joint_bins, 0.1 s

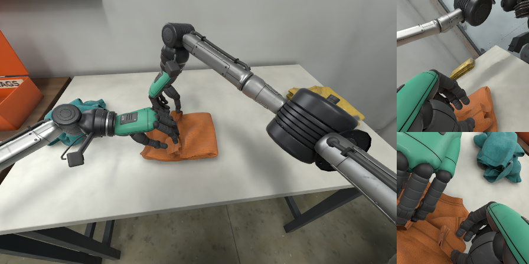R joints 86 0 -60 51 72 -88 -42, 593 46 63, -2 -31 -95, 5 95 -31, 22, tips 15 28 124, 21 65 126, 4 65 125, -13 66 122, -27 67 110. L joints 52 57 -52 109 126 -44 -66, 465 50 64, 6 -57 -82, -12 81 -57, 21, tips 15 -29 124, 21 -65 125, 4 -65 125, -13 -65 122, -27 -67 109. Torso joints 180. Base. Head -4 36. Camera 176 -6 422, 67 -6 -74, -7 -100 1

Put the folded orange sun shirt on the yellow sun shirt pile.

128 129 130 129 130 128 127 58 128 128 128 128 128 128 128 128 128 128 128 128 128 128 128 135 129 125 130 121 126 138 55 128 128 128 128 128 128 128 128 128 128 128 128 128 128 128 128 128 128 128 128 128
